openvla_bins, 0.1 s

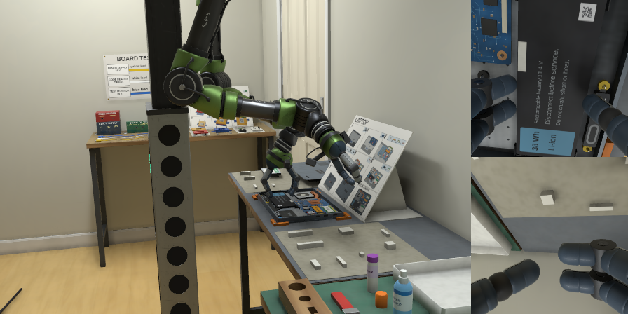R 320 66 1365, 56 82 -3, 0 4 100, 13, tips 0 -16 129, 12 15 131, -12 15 130. L 154 119 1778, 7 98 21, -98 10 -16, 55, tips 0 37 146, 12 -35 147, -12 -35 147. Base. Camera 1327, -4 -98 -20

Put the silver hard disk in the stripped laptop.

128 128 128 128 128 128 27 128 128 128 128 128 128 128 128 128 128 120 141 132 132 117 117 128 128 128 128 128 128 128 128 128 128 128 128
